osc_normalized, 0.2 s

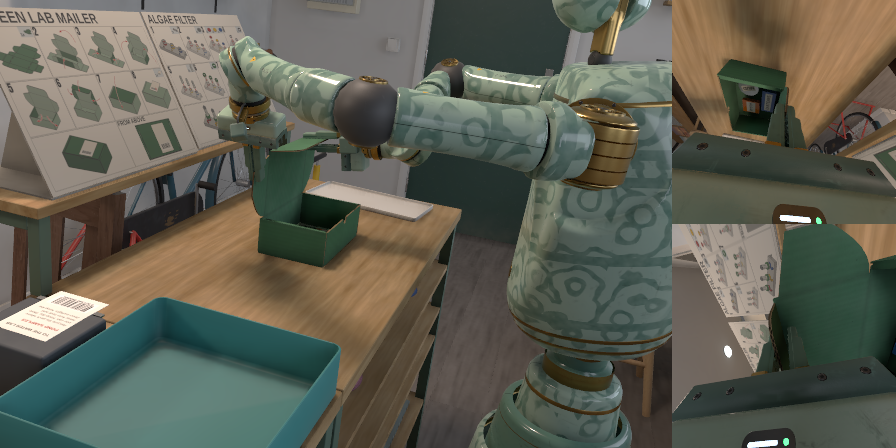R 599 -50 1041, 99 2 -15, -15 -1 -99, 13. L 622 146 1008, 0 -34 -94, 100 0 0, 2. Base. Camera 128 1212 1321, 28 -90 -32, -94 -33 11

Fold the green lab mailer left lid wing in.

[0.003, -0.001, 0.027, -0.001, 0.219, -0.010, 0.68, 0.000, 0.000, 0.000, 0.000, 0.000, 0.000, 1.00, 0.000, 0.000, 0.000]
